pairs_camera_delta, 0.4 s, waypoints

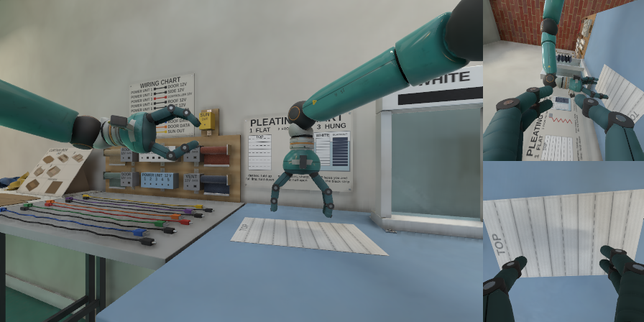R 149 119 466, -3 100 0, 98 3 -21, 112, tips 0 -65 145, 12 64 147, -12 64 147. L -109 -62 406, 100 0 0, 0 100 -9, 33, tips 0 26 145, 12 -24 147, -12 -24 146. Base. Head 0 0. Camera 985, 0 -100 0

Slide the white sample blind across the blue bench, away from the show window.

R: position x=-14 y=+39 z=+9 rotation rx=-0.1 ry=-0.5 rz=+0.0 grip=+1 thumb thumb_x=+0 thumb_y=+0 thumb_z=+0 index index_x=+0 index_y=+0 index_z=+0 middle middle_x=+0 middle_y=+1 middle_z=+1 | L: position x=+0 y=+0 z=+0 grip=+1 thumb thumb_x=+0 thumb_y=+0 thumb_z=+0 index index_x=+0 index_y=+0 index_z=+0 middle middle_x=+0 middle_y=+0 middle_z=+0 | base forward=+0 left=+0 turn_left=+0.0
